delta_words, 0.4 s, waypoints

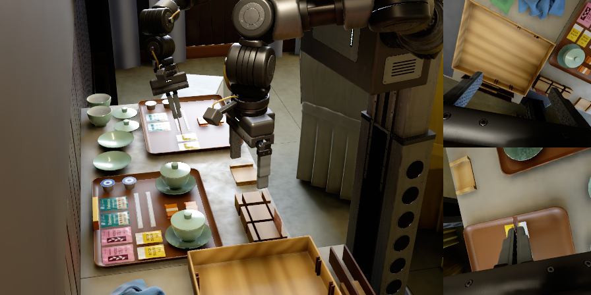R -138 821 1677, 23 92 -30, -96 18 -20, 3. L 51 603 1003, 0 100 0, -39 0 92, 110. Base. Camera 949, 0 49 87, 100 0 0

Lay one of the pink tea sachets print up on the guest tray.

R left 36 down 27 away 77 tipright 2 open 1 L right 0
